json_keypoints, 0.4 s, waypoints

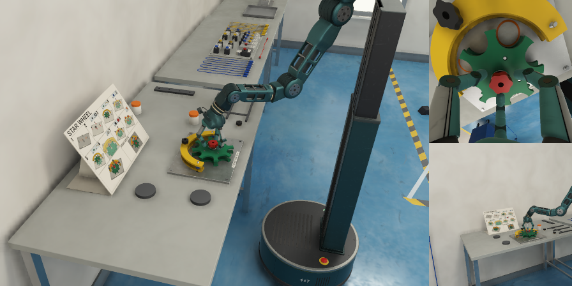R 498 277 80, 0 0 -100, -90 -43 0, 56, tips 0 -36 152, 31 18 152, -31 18 152. Base. Camera 174 1687 1053, 18 -81 -56, -97 -23 2
{"arm": {"points": [497.3, 276.5, 200.4, 531.8, 292.8, 80.5, 463.4, 260.7, 80.2], "thumb": [0.0, -36.5, 152.0], "index": [31.3, 18.1, 152.1], "middle": [-30.8, 17.8, 152.4]}, "base": [0.0, 0.0, 0.000]}

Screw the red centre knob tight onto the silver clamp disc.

{"arm": {"points": [497.3, 276.4, 200.4, 525.8, 289.2, 80.5, 469.5, 264.1, 80.3], "thumb": [0.0, -29.7, 151.9], "index": [24.6, 14.5, 152.1], "middle": [-24.0, 14.1, 152.4]}, "base": [0.1, 0.0, 0.000]}
